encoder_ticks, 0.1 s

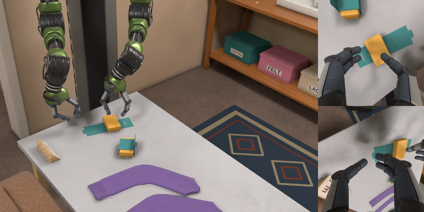R joints 3 16 77 -16 -92 -97, 563 -224 76, -2 40 -92, -5 91 40, 18, tips 0 -17 144, 12 18 146, -12 18 146. L joints -22 17 72 38 -78 72, 573 -43 68, 34 -8 -94, -47 -88 -10, 45, tips 0 31 145, 12 -31 147, -12 -31 147. Torso joints 710. Base. Camera 1815 -321 981, -77 29 -57, 33 94 4
2083,2234,2927,1863,1004,947,18,0,-17,144,12,18,146,-12,18,146,1798,2241,2871,2475,1161,2864,45,0,31,145,12,-31,147,-12,-31,147,710,0,0,2048

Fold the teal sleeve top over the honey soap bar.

2064,2243,2907,1854,1008,966,14,0,-16,146,12,15,147,-12,15,147,1819,2293,2810,2442,990,2654,36,0,27,145,12,-25,147,-12,-26,147,710,0,0,2048
